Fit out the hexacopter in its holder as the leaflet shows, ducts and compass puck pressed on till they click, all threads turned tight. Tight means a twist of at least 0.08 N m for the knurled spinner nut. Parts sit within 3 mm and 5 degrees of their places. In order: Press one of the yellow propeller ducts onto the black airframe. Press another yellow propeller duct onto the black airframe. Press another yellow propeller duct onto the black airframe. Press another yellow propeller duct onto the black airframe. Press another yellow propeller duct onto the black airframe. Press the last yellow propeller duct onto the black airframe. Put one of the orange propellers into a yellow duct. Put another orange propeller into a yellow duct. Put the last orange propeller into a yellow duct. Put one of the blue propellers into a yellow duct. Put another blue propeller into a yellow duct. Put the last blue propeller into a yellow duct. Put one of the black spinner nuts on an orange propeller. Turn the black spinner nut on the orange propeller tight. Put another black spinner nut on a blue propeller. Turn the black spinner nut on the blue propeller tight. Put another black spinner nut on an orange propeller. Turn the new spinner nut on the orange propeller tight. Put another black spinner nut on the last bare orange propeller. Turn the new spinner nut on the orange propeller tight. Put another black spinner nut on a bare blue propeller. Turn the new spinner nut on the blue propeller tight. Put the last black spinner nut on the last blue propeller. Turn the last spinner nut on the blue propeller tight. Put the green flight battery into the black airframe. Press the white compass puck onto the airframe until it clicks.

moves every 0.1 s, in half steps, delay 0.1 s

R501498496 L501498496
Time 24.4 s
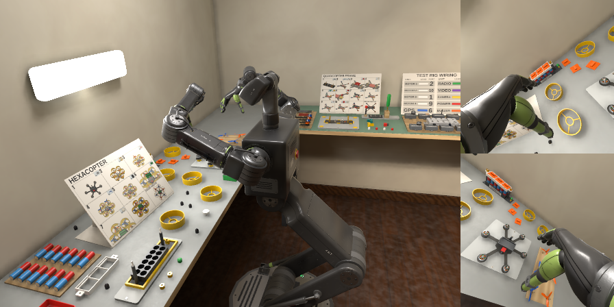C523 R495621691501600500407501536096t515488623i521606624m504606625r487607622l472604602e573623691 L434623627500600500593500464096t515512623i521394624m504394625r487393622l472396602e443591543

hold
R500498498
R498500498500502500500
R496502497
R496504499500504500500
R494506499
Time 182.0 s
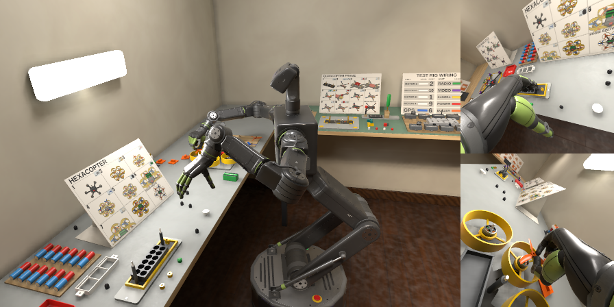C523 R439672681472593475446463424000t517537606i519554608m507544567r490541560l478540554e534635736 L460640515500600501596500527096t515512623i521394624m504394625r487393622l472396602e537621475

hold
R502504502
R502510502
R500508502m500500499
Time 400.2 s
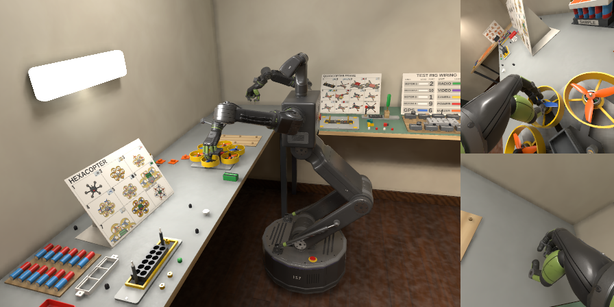C523 R529641806500600500423500563011t517529606i518565608m506544574r490540566l479539559e616621812 L460672659497600494548506587011t518466623i524439625m506441625r490458558l478459553e489602613

L502500498502504500500i500506500
L501500496500512500500t500498500i499502500
L501498496500548500500t501492498i499503499m499503499r500499500e514484468
L503498494500588500500t501488497i498505498m499505498r500500497l501499498
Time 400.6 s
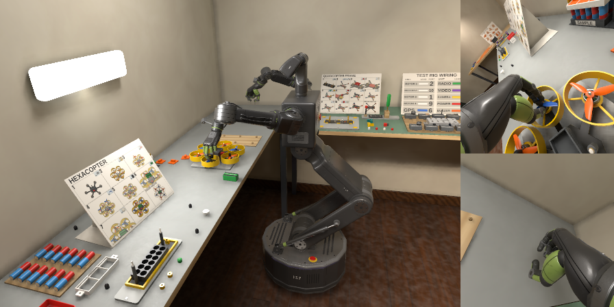C523 R529641806500600500423500563011t517529606i518565608m506544574r490540566l479539559e616621812 L460672659497600495552506585012t515469625i524443626m507440625r490460566l479461559e489602612

L505498493500608500500t501485495i499507497m499507497r500500497
L503498493502612500500m500506498r500500497l501500497
L501498492502612498500t499489496i499507497r500500497l500500498
L499498494502610500500t498489496i498506498r500500497l500500498e568532389
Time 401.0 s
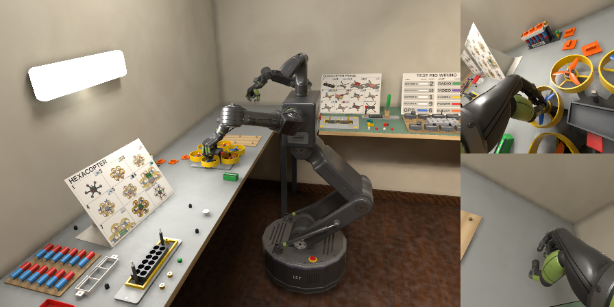C523 R529641806500600500423500563011t517529606i518565608m506544574r490540566l479539559e616622812 L461672658494600498596506527004t518463623i524444625m506444624r490460563l479461557e497601593

L499496494502598502500r500500497l500500498
L499498494500582500500r500500497l501499498
L499498496500574500500
L499496496502550500500t493491497i499509497r500499498l500499498
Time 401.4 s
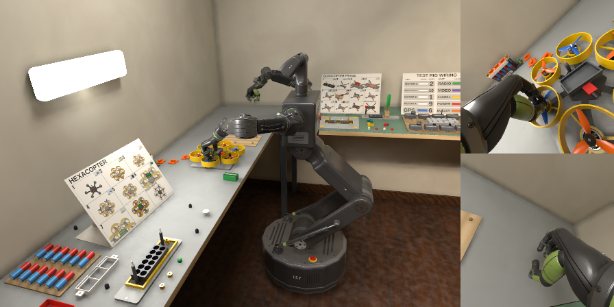C523 R529641806500600500423500563011t517529606i518565608m506544574r490540566l479539559e616622812 L461672658495600502586505449002t522461623i524443626m506445624r490460559l479460554e511608573

Lt492493498i499508497m500501500r500499498
Lt492496498i498507497m500499500l500499498
Lt495493498i498506498m500501499r500499499
Lt496492497i498507498l500499499
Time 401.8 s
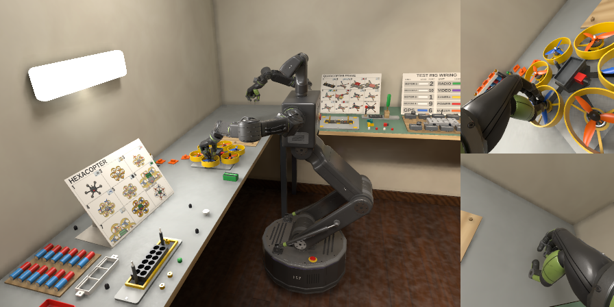C523 R529641805500600500423500563011t517529606i518565608m506544574r490540566l479539559e616622812 L461672657495600504577506437002t520461623i524443625m505446624r490459557l479459552e512609572

Lt497490496i498508497m500503498r499499499
L498498498t496491497i498507497m500502499
L496498497500496500500t496497499i499503498m501499500r500501502l501501502
L498498498500482500500t495504500i500498499m501494501r500501507l501502507e495508503
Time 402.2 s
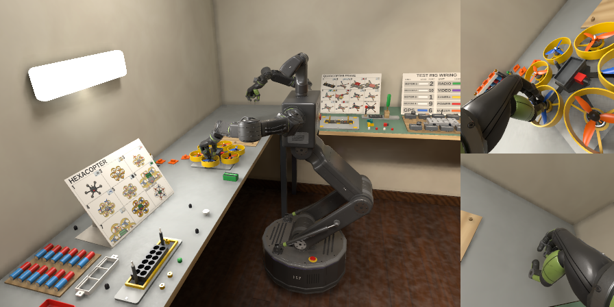C523 R529641806500600500423500563011t517529606i518565608m506544574r490540566l479539559e616622812 L461672658495600504577506437002t520461623i524442626m505446624r490458556l478458551e512609572

L500498498500452500500t495507501i500496500m501492502r500501505l501502505e484516511
L500496500500426500500t495507501i499496500m501493502e464518532
L500496502500410500500m500496501r500500502l500500502
L502498502498398500500t499502500i500499500m500499500
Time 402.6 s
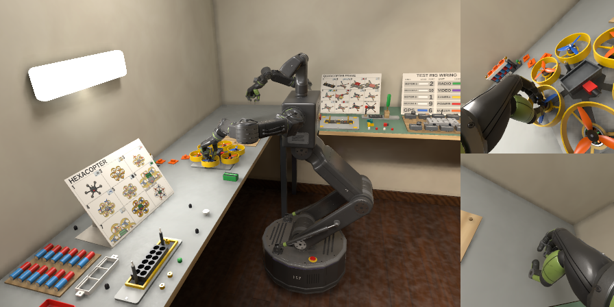C523 R529641805500600500423500563011t517529606i518565608m506544574r490540566l479539559e616622812 L461672657495600502594506466014t516467624i524438625m506438625r490459562l479460556e508612575

L503500505498390502500r500500502l500500502e428470611
L501502506498386502500r500500502e434470622
L499500504498384500500r500500502e447476620
L502500502498384498500l500501501e464468615
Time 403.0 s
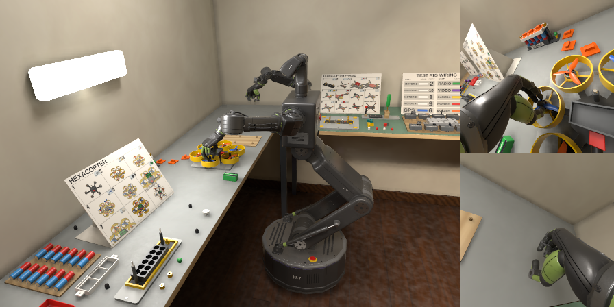C523 R529641806500600500423500563011t517529606i518565608m506544574r490540566l479539559e616622812 L460672658494600498589506545017t515469624i524437625m506437625r490459565l479460559e494607596

L502500500498414500500e483464588
L502500498498462500500
L503498496498492500500t501500501
L501500496t501497499i500502499m500502499
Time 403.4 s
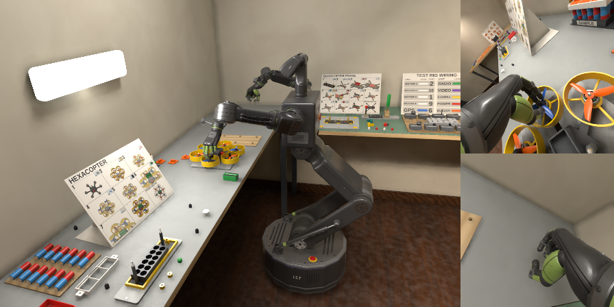C523 R529641806500600500423500563011t517529606i518565608m506544574r490540566l479539559e616622812 L461672659497600495548506587017t514469624i524437625m506437625r490459566l478461560e489601613

Lt501493498i499503499m500504498r500500497l501499498
Lt501492498i499504499m500504499l501499497
L500500498500502500500t501496499i500502500r500500497
L501500496500504500500r500500497l500500498
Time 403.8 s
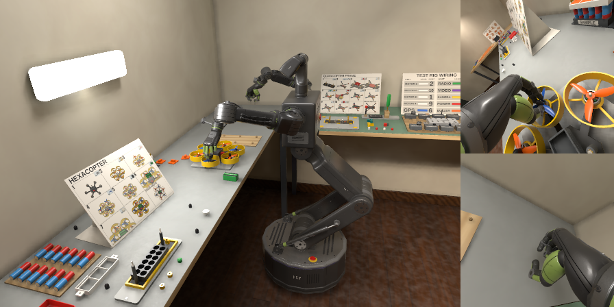C523 R529641806500600500423500563011t517529606i518565608m506544574r490540566l479539559e616622812 L461672659497600494548506587009t515464623i523440624m506440624r490459564l479460558e489601614

L501500496500504500500t500498499l500500498
L501500496500532500500t500496499i500501500m500502499r500500497l500500498
L501500494502574498500t500497500m500501500l501499498
L501500492502602498500t500496499m500502499r500499497l501499498
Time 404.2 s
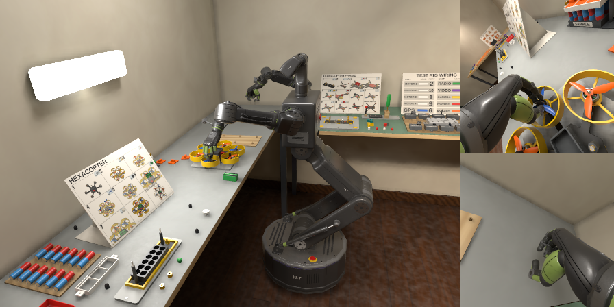C523 R529641806500600500423500563011t517529606i518565608m506544574r490540566l479539559e616622812 L460672659496600495564507577008t515464623i523441624m506441624r490460560l479460555e491601607

L501500492500612500500t500494498l500499498e545502392
L501500494500614500500t500493498i499502499m500502499r500499498l500500498e556514384
L501498494502612498500t499492497r500499498l500499498
L499498494502604500500t498491497i499504499m500503499
